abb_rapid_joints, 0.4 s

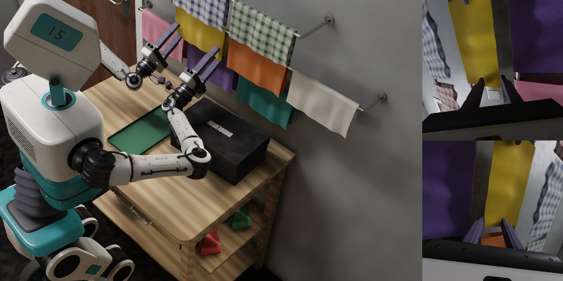R joints 75 22 -89 91 -48 -70 17, 678 -41 328, 86 9 50, -49 -5 87, 49. L joints 99 30 -121 103 -30 -92 31, 659 162 327, 86 9 50, 49 5 -87, 49. Torso joints 279. Base. Camera -470 -1209 1480, 50 51 -70, 75 -65 7
T_ROB_R: MoveAbsJ [74.7,21.7,-88.7,91.4,-48.0,-70.1,17.3], vmax, fine, tool0;
T_ROB_R: g_MoveTo 49.1;
T_ROB_L: MoveAbsJ [99.1,30.3,-121.1,102.7,-30.5,-92.0,30.5], vmax, fine, tool0;
T_ROB_L: g_MoveTo 48.9;
Set_torso [279.2];
Set_base [0.0,0.0,0.0];

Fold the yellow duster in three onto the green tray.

T_ROB_R: MoveAbsJ [74.4,21.6,-88.7,92.5,-48.1,-71.6,15.6], vmax, fine, tool0;
T_ROB_R: g_MoveTo 40.1;
T_ROB_L: MoveAbsJ [99.0,30.7,-121.0,104.0,-31.1,-92.7,30.6], vmax, fine, tool0;
T_ROB_L: g_MoveTo 38.9;
